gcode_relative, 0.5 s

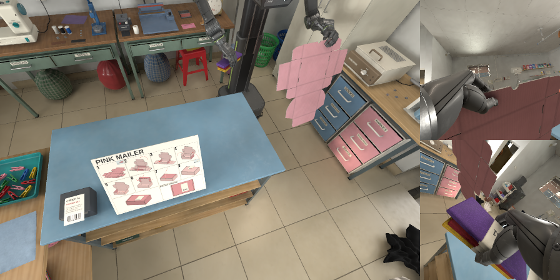R 427 -443 1061, 11 8 -99, 81 57 13, 51, tips 13 4 104, 18 68 106, 4 68 105, -10 68 102, -23 70 92. L 527 102 1156, 56 -68 -47, -70 -8 -71, 0, tips 14 -33 104, 17 -43 106, 4 -40 104, -10 -38 101, -23 -40 91. Base. Camera 1307 -921 1777, -49 23 -84, 34 94 6

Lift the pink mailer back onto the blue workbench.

T1 G91 G1 X0.0 Y0.0 Z0.0 A0.0 B0.0 C0.0 S36.1
T2 G91 G1 X-9.9 Y-12.1 Z27.1 A3.0 B-6.7 C-1.5 S0.0
T2 M100 (index) -0.2 1.1 -0.8
T2 M100 (ring) 0.0 -0.3 1.1
